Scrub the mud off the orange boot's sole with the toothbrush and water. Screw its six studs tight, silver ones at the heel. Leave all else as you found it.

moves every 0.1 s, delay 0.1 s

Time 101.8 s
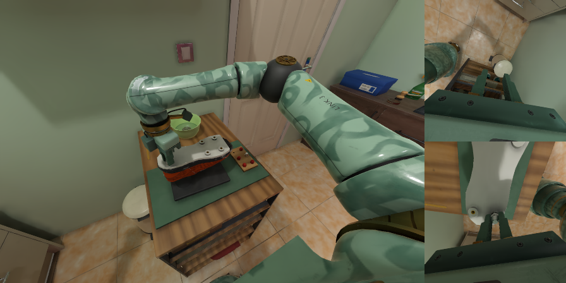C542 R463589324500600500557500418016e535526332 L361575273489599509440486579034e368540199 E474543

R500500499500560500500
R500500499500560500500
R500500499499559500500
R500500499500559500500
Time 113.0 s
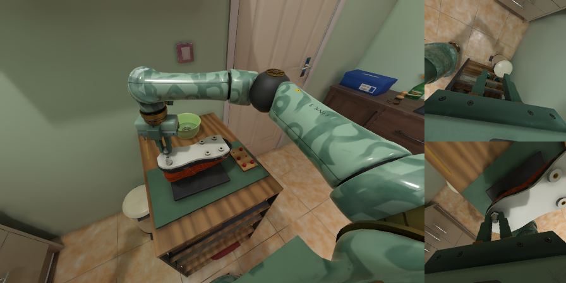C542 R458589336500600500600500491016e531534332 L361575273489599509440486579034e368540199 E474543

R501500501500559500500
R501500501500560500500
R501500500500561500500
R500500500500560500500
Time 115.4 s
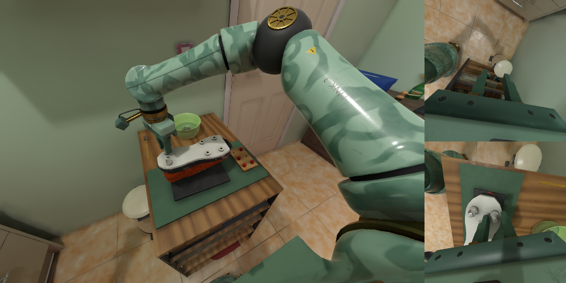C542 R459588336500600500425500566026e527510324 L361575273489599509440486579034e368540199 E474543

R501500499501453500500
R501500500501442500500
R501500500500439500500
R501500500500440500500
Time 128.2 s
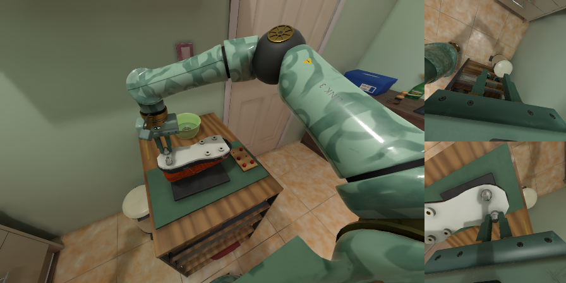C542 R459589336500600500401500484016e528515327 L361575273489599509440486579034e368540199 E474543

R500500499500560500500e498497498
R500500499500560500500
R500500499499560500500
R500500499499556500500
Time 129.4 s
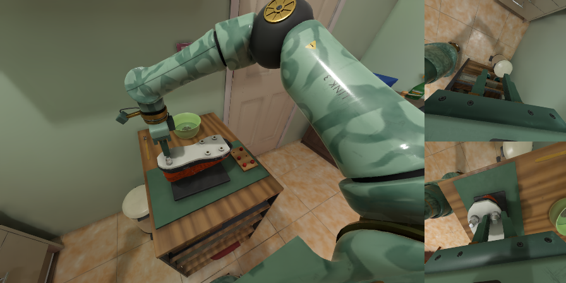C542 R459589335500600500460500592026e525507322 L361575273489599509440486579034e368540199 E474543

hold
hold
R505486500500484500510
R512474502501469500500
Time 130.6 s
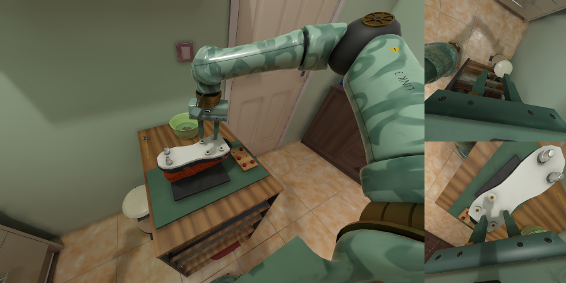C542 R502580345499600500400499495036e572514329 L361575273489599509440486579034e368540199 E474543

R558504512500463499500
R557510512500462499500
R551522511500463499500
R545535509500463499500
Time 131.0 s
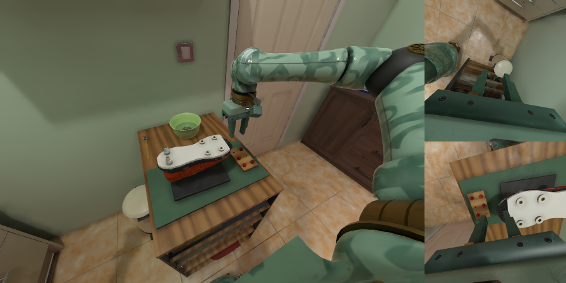C542 R522583350499600500414499449036e588522325 L361575273489599509440486579034e367540199 E474543

R537546508500463499500
R528551506501462499500e517524491
R516553504501463500500
R507553502500464500500
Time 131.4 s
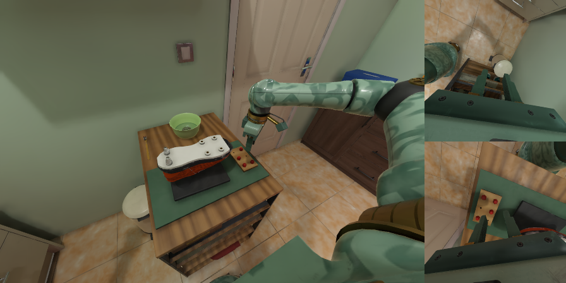C542 R537607354500600500461500408036e600537320 L361575274489599509440486579034e367540199 E474543

R501545501500470500500
R497531500501479500500
R497516499501489500500
hold
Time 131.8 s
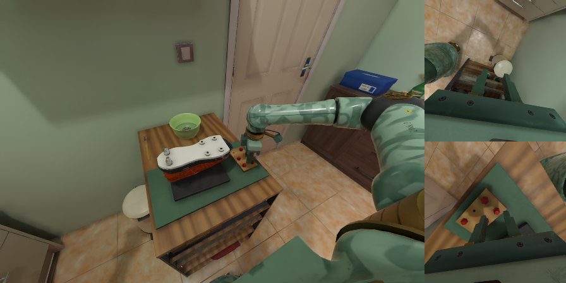C542 R537621354500600500492500400036e598542321 L361575273489599509440486579034e368540199 E474543

hold
hold
hold
R497512499
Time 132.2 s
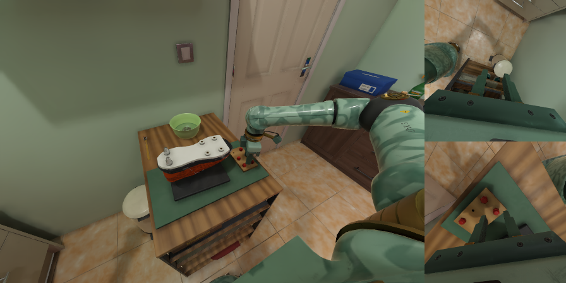C542 R537621354500600500493500400036e598543322 L361575273489599509440486579034e368540199 E474543

R495524499
R496526500
R498520500
R500511500
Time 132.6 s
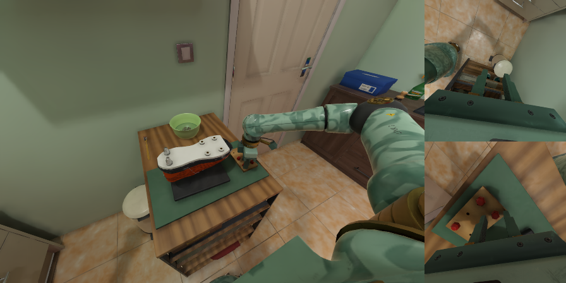C542 R535631354500600500493500400036e595547323 L361576273489599509440486579034e368540199 E474543

hold
hold
R500499499500500500464
hold
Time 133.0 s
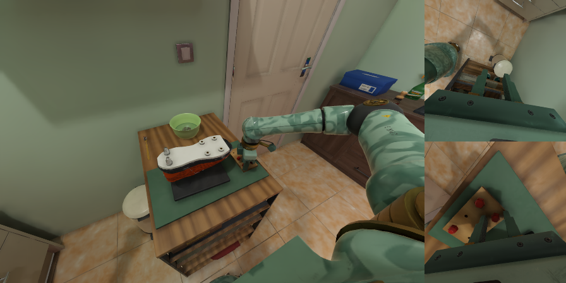C542 R535632354500600500493500400034e594547324 L361575273489599509440486579034e368540199 E474543

hold
hold
hold
hold
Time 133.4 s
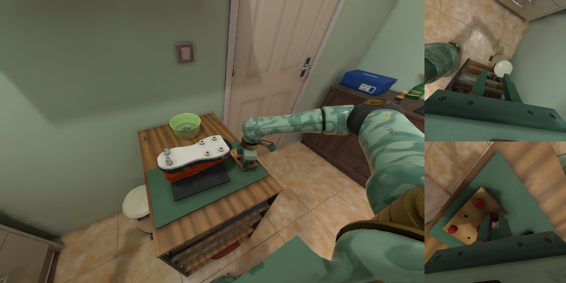C542 R535632354500600500493500400016e594547324 L361575273489599509440486579034e368540199 E474543

R500493500
R500486500
R501482500
R503481500
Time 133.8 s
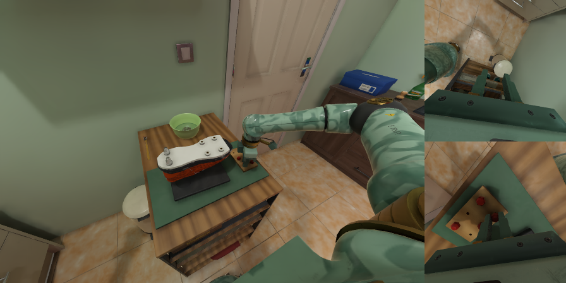C542 R535628354500600500493500400016e595546323 L361575273489599509440486579034e368540199 E474543

R505478500
R508474500
R509469501500500500500e511486493
R508466501500496500500
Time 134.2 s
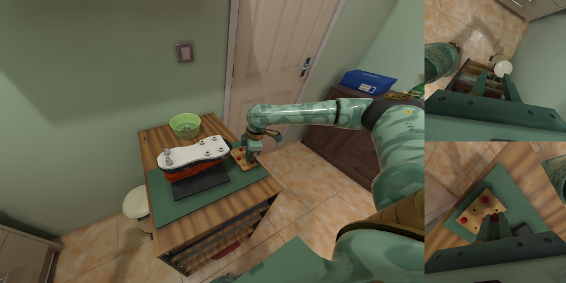C542 R538618354500600500493500400016e599543321 L361575273489599509440486579034e368540199 E474543

R505463500500476500500
R502463499500454500500
R501462500500443499500
R499464499500442499500
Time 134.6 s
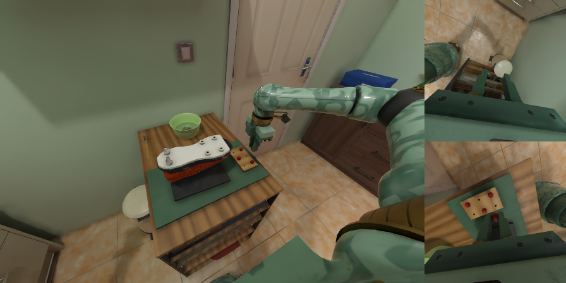C542 R540602354500600500539500408016e602538318 L361575273489599509440486579034e367540199 E474543

R494465497500443500500
R489467495500443500500e494489504
R482471493501442500500
R475477490501443500500
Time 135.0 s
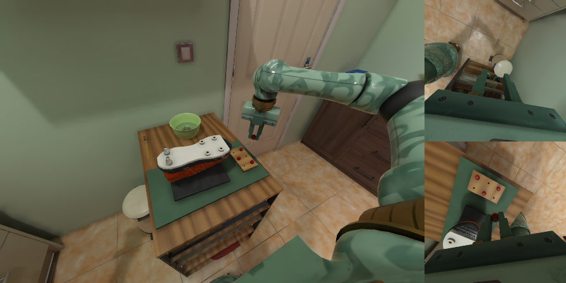C542 R536587353500600500595500469016e601535319 L361575273489599509440486579034e367540199 E474543

R470483488500442499500
R469488487500443499500
R467491486500442500500
R466493486500442501500
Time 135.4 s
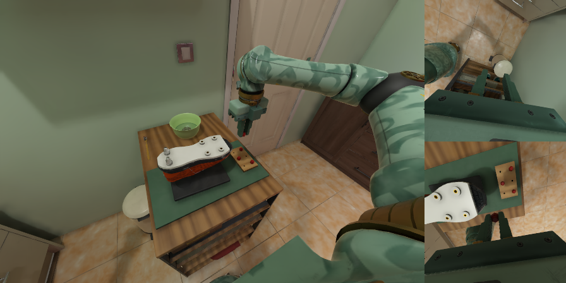C542 R522580347501600500579499561016e590533326 L361575273489599509440486579034e368540199 E474543

R466494486500442500500
R467496486500442500500
R467500486500443500500
R467503486500442500500e469511511
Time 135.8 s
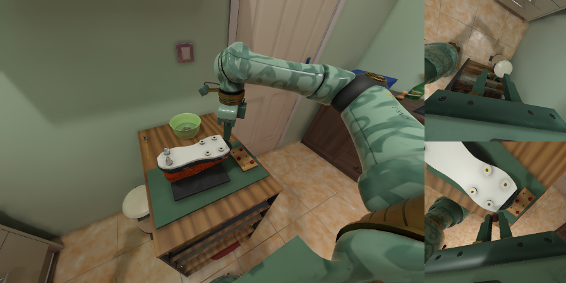C542 R509578342500600500515500599016e581535330 L361575273489599509440486579034e368540199 E474543

R470505487500442500500
R475506489500444500500
R482505492500454501500e479522503
R487504494500467501500e481530501
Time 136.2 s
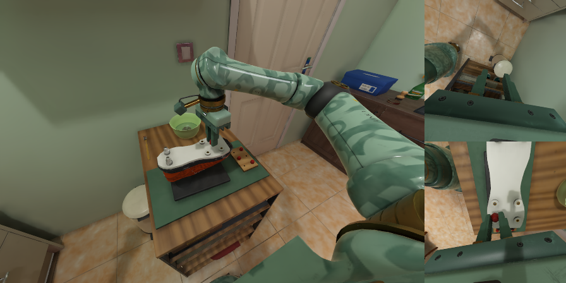C542 R496581336500600500431500573016e566543334 L361575273489599509440486579034e368540199 E474543

R493503497500483500500e487524500
hold
hold
R501499499500500500500
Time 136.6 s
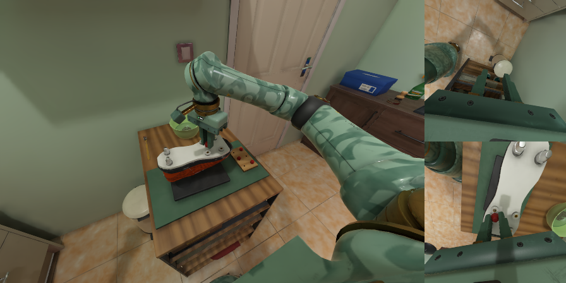C542 R494582336500600500421500562016e563550334 L361575273489599509440486579034e368540199 E474543

hold
hold
R500507499
R501515498
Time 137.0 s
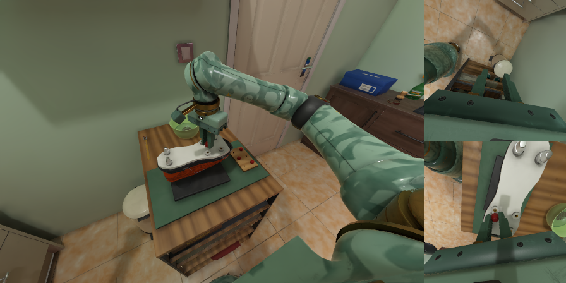C542 R494583336500600500421500561016e563550334 L361575273489599509440486579034e368540199 E474543

R501514498
R501509499
R500507499
R500507500
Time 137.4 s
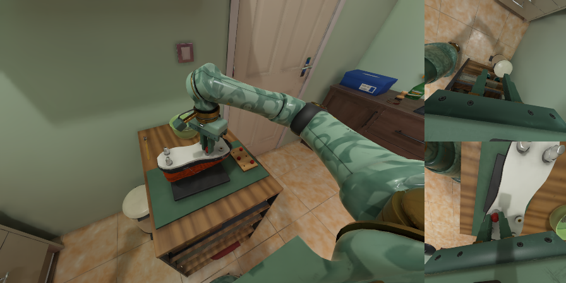C542 R494587335500600500421500562016e563554334 L361575273489599509440486579034e368540199 E474543

hold
R500502500500504500500
R500502500500525500500
R501502499499547500500e504489502
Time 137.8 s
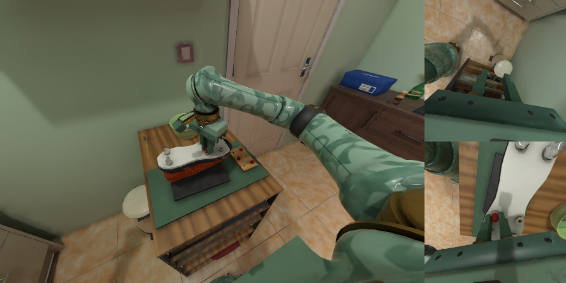C542 R494589335500600500425500567016e563556333 L361575273489599509440486579034e368540199 E474543

R501500499500558500500
R501500499500560500500
R501500499500560500500
R501500499500560500500
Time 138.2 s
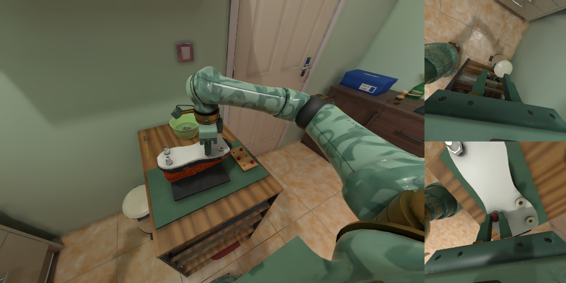C542 R494588335500600500501500600016e565549334 L361575273489599509440486579034e368540199 E474543

R501500499499560500500
R501500499499561500500
R501500499500560500500
R501500499500561500500
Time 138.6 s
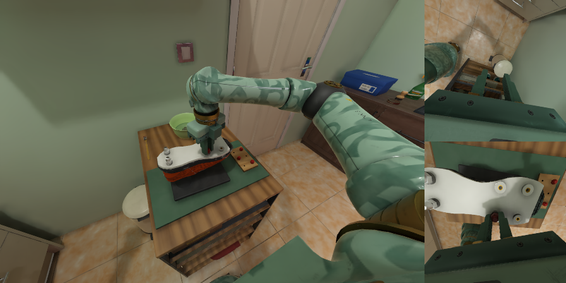C542 R494588335500600500579500562016e566541334 L361575273489599509440486579034e368540199 E474543

R501500499499560500500
R501499499500559500500
R501499499500560500500
R500499499499560500500
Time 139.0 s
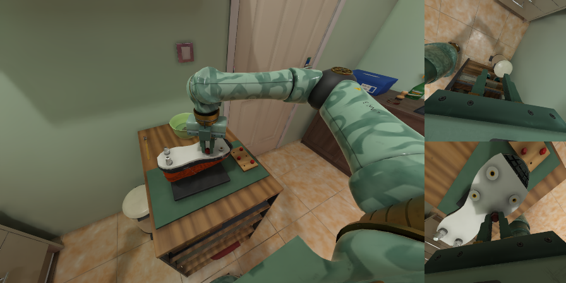C542 R494588335500600500594500467016e567532334 L361575273489599509440486579034e368540199 E474543

R500499499499561500500
R500499499500560500500
R501499498500560500500
R501499498499560501500
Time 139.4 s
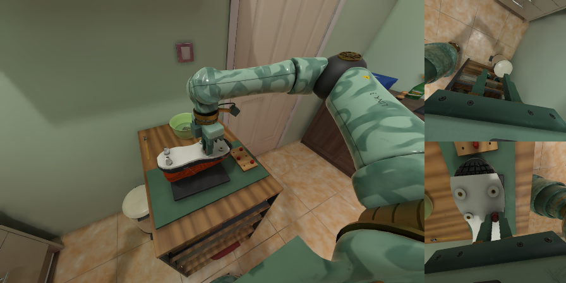C542 R494588335500600501533500406016e566524333 L361575273489599509440486579034e368540199 E474543

R500499498499561501500
R500499498499559500500
R500499498499560500500
R500498498499560500500
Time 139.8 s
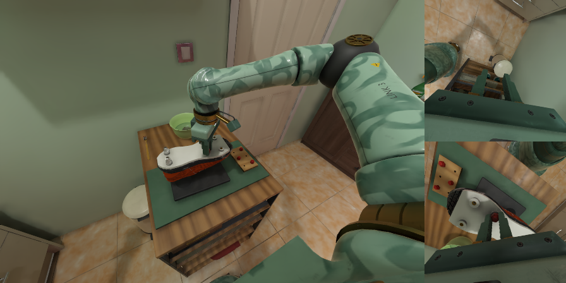C542 R494589335500600500446500416016e565517331 L361575273489599509440486579034e368540199 E474543

R500497498499560500500
R500497498499560500500
R500496498499559500500
R500495498499560500500
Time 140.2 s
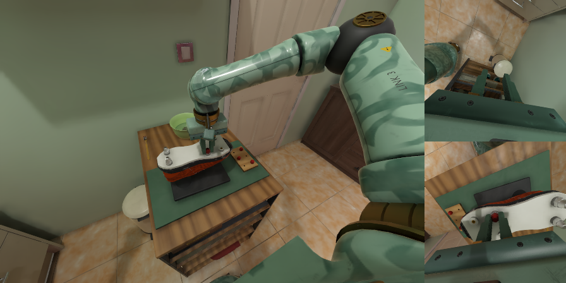C542 R494588335500600500402500478016e563511329 L361575273489599509440486579034e368540199 E474543

R500495498500561501500e497488495
R500494498500556500500e498491496
R500494498500535500500e498491496
Re499493497
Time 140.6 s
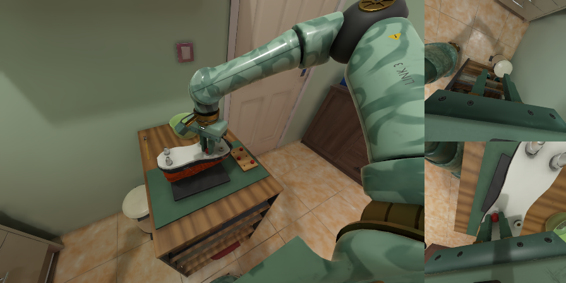C542 R494589335501600500418500558016e561506327 L361575273489599509440486579034e368540198 E474543

hold
hold
R500496498500499501510
R500497498
